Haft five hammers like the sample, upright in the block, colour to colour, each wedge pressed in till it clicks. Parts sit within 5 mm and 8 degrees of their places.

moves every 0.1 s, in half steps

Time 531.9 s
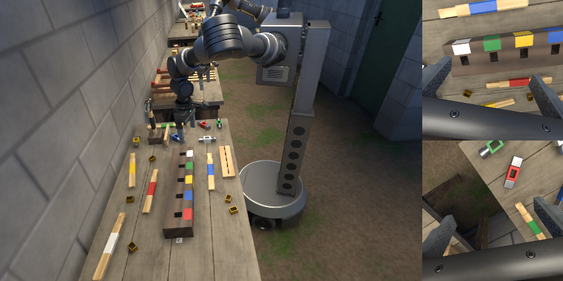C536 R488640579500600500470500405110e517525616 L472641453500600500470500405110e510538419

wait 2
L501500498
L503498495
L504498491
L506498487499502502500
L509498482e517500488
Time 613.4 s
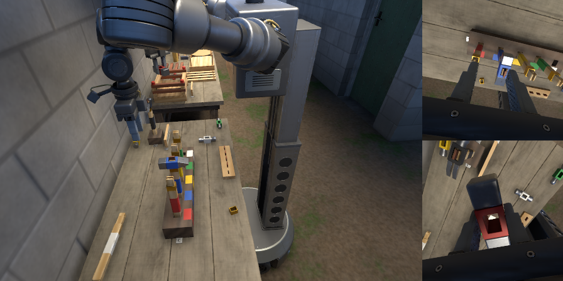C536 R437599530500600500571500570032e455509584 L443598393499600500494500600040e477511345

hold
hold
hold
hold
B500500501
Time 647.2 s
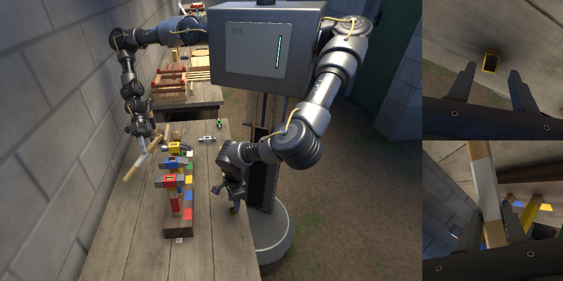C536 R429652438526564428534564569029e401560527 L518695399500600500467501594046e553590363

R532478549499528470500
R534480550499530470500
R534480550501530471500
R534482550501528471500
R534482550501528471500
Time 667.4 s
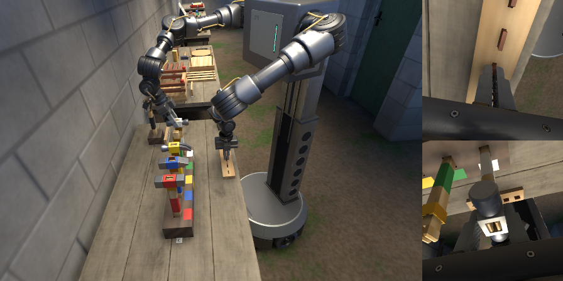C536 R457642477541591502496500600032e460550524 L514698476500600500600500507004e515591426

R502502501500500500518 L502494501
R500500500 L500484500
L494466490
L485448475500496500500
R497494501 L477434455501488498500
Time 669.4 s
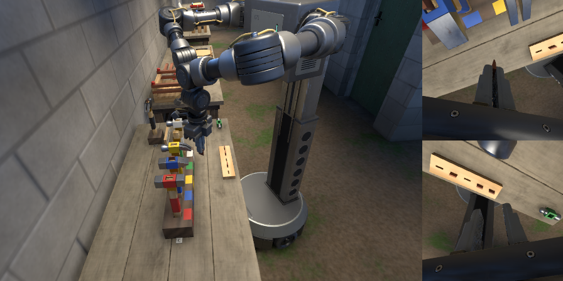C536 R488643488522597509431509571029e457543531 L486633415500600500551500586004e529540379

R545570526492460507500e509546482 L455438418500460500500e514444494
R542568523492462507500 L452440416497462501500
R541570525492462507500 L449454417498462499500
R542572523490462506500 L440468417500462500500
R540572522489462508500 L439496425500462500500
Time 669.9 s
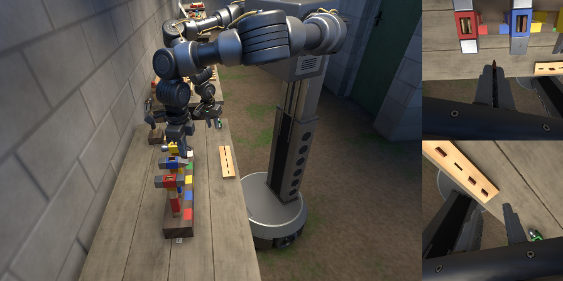C536 R499660493513599509411508545029e460557526 L475621395500600501522499598004e529531380

R540572522491462509500 L440526441497464501500
R541572520491462509500e521578493 L451544463497470501500
R539572517492462507500e522586504 L469542482497480501500
R535574515492462507500e523592516 L486530493499488502500
R531574510492464507500e527596527 L496514500
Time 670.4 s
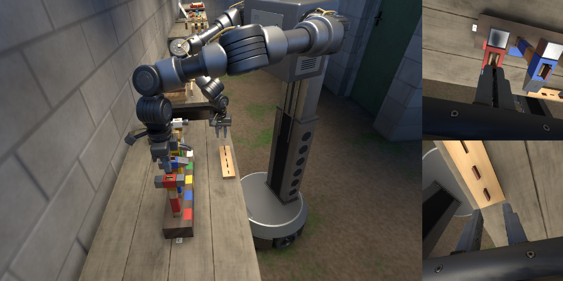C536 R510681499503600503400503508029e465577525 L463628384500600500495500600004e521539388

R522566506493474505500e524582528
R509548500496484505500e517548515
R502528496496492503500e511522505
R499512497
hold
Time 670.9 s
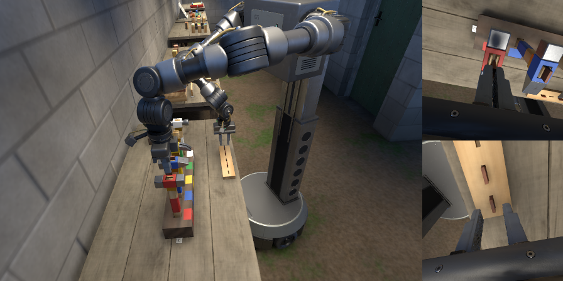C536 R513692499500600500400500494029e469589529 L463628384499600500495499600004e521539388

R500500500500500500500
R502498501
R500500500
R500510500e504512506 L499504502499500497500
R501522498e508524511 L497510501
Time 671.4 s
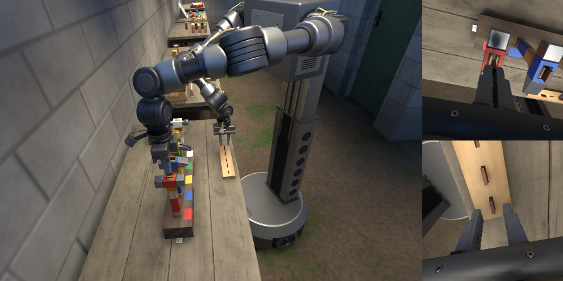C536 R512692499500600500400500494029e470590529 L463628384500600500495500600004e521540389

R501528498e511530514 L496518503499500497500
R500528500500500500471e511528514 L499524502
R502518501e508520511 L499526502
R502508501 L500528500
L500526500
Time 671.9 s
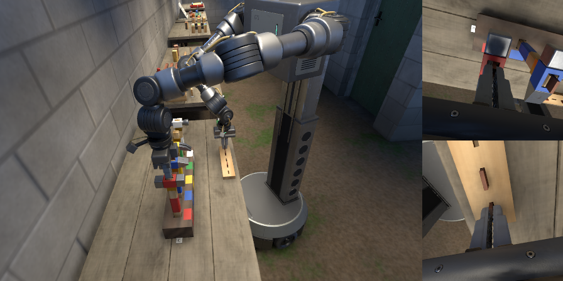C536 R513698499500600500400500494004e472595532 L462635385501600500495500600004e519544391

L501522498
L502520501
L503524499
hold
hold
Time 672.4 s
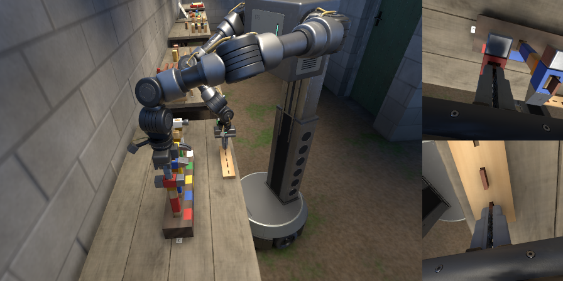C536 R513698499500600500400500494004e472596532 L462635385500600499495501600004e519545391

L501516498
L501506498
L501496498
L500488500
L500486500
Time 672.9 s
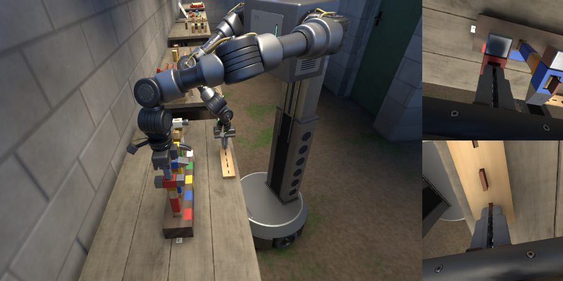C536 R513698499500600500400500494004e472596532 L462635384501600500495500600004e519544391

hold
hold
hold
hold
hold
R500490500 L501496503
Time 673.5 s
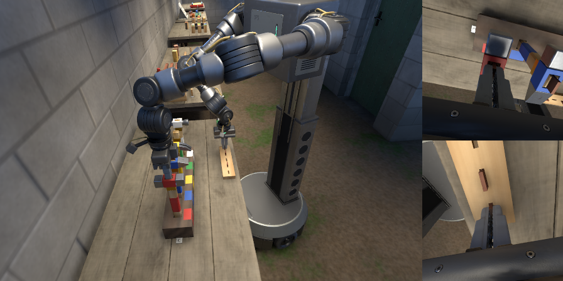C536 R513698499500600500400500494004e472595532 L462634384501600500495500600004e519544391

R499474502500502500500 L501500503
R496452503500510500500 L504504502
R493432505500518500500 L502504501
R486422506500528500500
R479420507502536501500 L502502501500500500519
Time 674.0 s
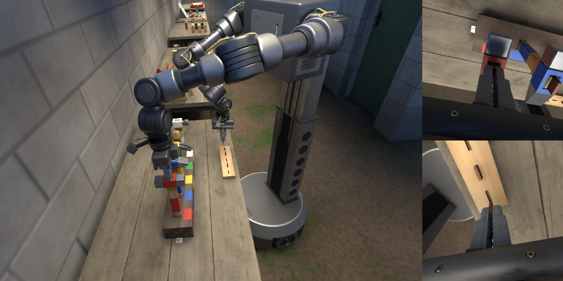C536 R510682500500600499400500509004e467588533 L462635385501600500495500600004e519545391

R470422503503540499500
R462422499501540498500e466434510
R456426499500540500500e467420504 L500500500
R451430496502540501500e470416503 L502496501
R445434493502540501500e473426514 L502488501
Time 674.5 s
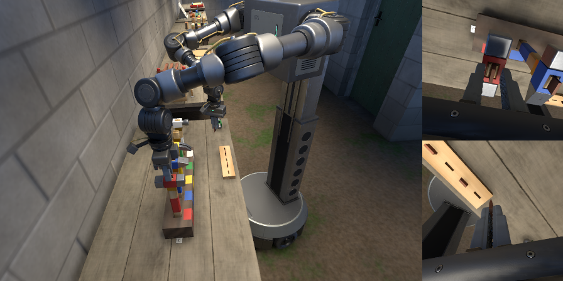C536 R501665499500600500409500541004e459570535 L462635385501600500495500600023e519544391

R443438490500540500500e477438524 L505478503498502499506
R437440487500542500500 L517462515500510500500
R435444486500542500500e484436519 L532450529500518500500
R436446484500540500500e488426512 L550456553501526498500
R435446479500540500500 L562474573501532498500
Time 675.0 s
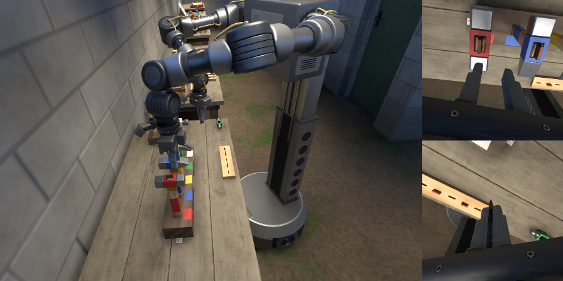C536 R483648496500600500432500574004e454553540 L470626393501600499509501600029e525536384

R435448479500540500500 L564500587502536501500
R433450478500540500500 L561518594502536501500
R430452475500540500500 L555532598501538498500e496508503
R431454473500540500500 L550540598501538498500
R436454467500540500500e507450486 L549546595501536498500
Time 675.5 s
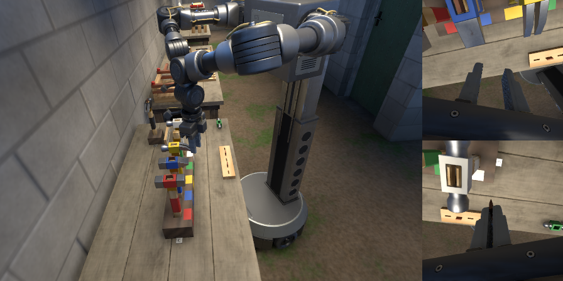C536 R466635489501600500463500593004e453543543 L485632416501600499541501591029e527536382

R442456460501540503500e511446474 L547550594503536499500
R456462449501538503500 L546552592503536499500
R469470445499536502500 L545556591502536501500
R487486454500526500500 L542560592500538500500
R501494467500516500500 L540560591500538500500
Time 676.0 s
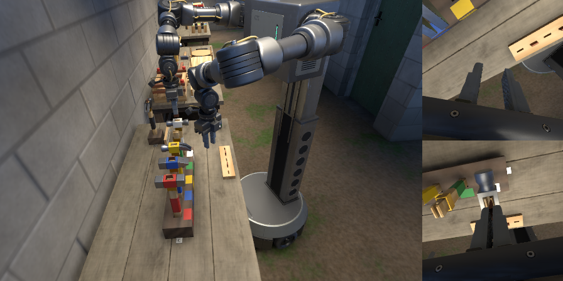C536 R457628477500600501492499600004e456536534 L496646440501600499569500573029e519547391

R504500482500508500500 L538562590500536500500
L539564588502536501500
R502500501 L537566587502536501500
L534568586500536500500e471558577
L534572586500538500500e475560583
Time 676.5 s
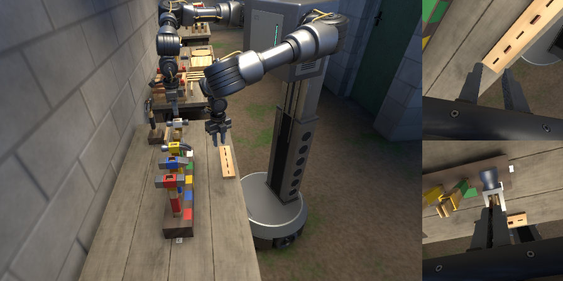C536 R458628476500600500494500600004e457536532 L506664463500600499588500547029e510562408

L533574583500538500500e482562582
L530574579500536500500
L527576578502536501500
L522580573502534501500e510576570
L516578563502532501500e521580557
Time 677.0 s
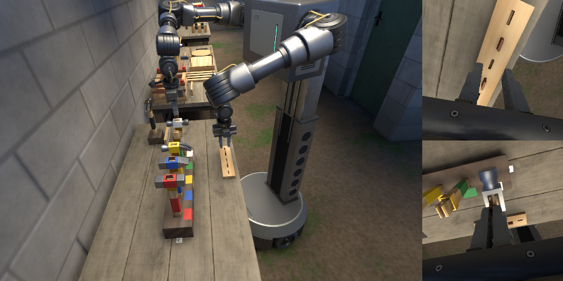C536 R458628476500600500494500600004e457536532 L513684482501600500599499516029e509580429

L508560544500524500500e524566536
L501540525500516500500e522548515
L498518508e513526504
L499506502
hold
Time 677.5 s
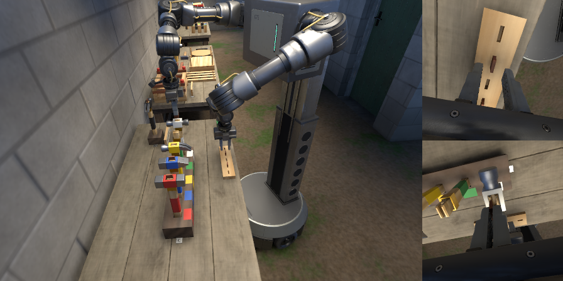C536 R458628476500600500494500600004e457536532 L513691487501600500600499506029e513590435

hold
L500500500500502500500
hold
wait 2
R502504501 L503512499502498501500
R501510503500502500500 L503524499
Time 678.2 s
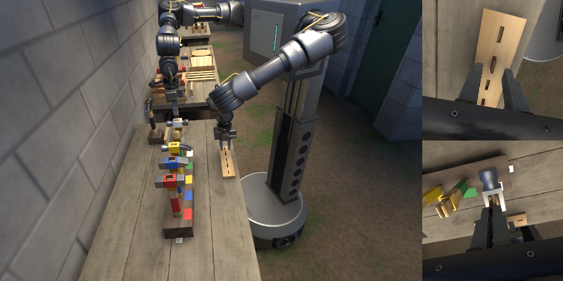C536 R458628476500600500494500600004e457536532 L513692487500600500600500506029e513591435

R500520504 L503530499
R499524502 L500528500499500502471
R499528502 L499520502
R500528500
R500526500 L500502500
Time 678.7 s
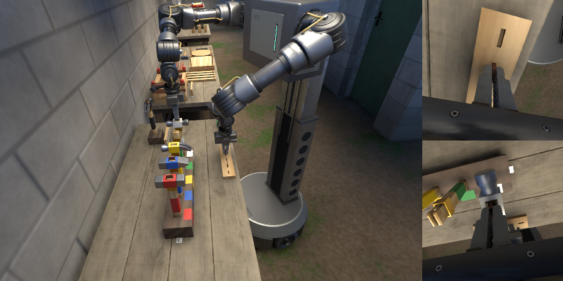C536 R458634477500600501495500600004e457540532 L513698487500600500600500506005e515594436

R500522500
R502522501
R501526503
hold
hold
R499518502
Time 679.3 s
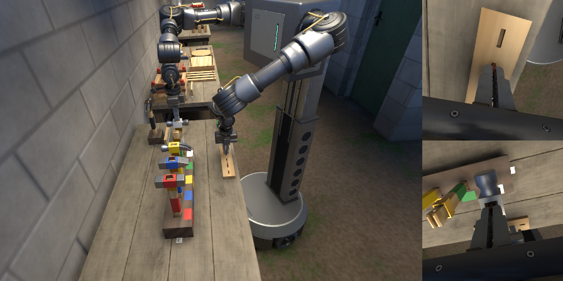C536 R458635476499600500495500600004e457541531 L514698487499600500600501506004e515595436

R499508502
R499498502
R501490503
R501488503
R500488500
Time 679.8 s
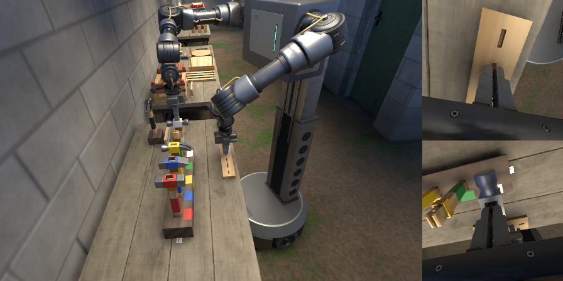C536 R458635477500600500495500600004e456541532 L514698487500600500600500506004e515594436

hold
hold
hold
hold
R502498501
R502504501
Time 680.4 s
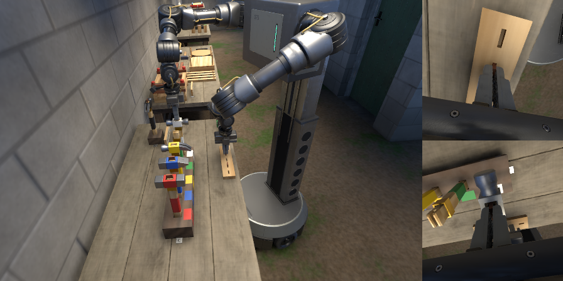C536 R458634477500600500495500600004e457540532 L514698487500600500600500506004e515594436

R502506501
R500506500
hold
R502504501500500500519
hold
